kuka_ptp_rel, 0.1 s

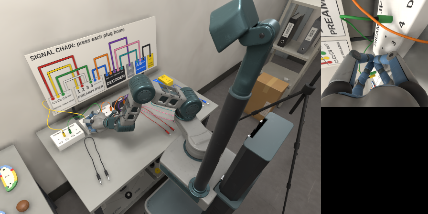R joints 21 -84 53 114 47 -32 -80, 632 285 74, 85 30 -43, -52 59 -62, 5, tips 0 -14 155, 9 0 153, 0 9 153, -13 0 155. Torso joints 594. Base. Camera -173 575 965, 48 -54 -70, -71 -70 6

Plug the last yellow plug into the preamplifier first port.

PTP_REL {A1 0.01, A2 -0.06, A3 0.07, A4 0.02, A5 0.07, A6 -0.02, A7 0.11}
GRIP(0.0)
SET_thumb({thumb_x 0.0, thumb_y 4.0, thumb_z -3.0})
SET_index({index_x -5.3, index_y 0.0, index_z -5.3})
SET_middle({middle_x 0.0, middle_y -5.3, middle_z -6.1})
SET_ring({ring_x 5.0, ring_y 0.0, ring_z -6.0})
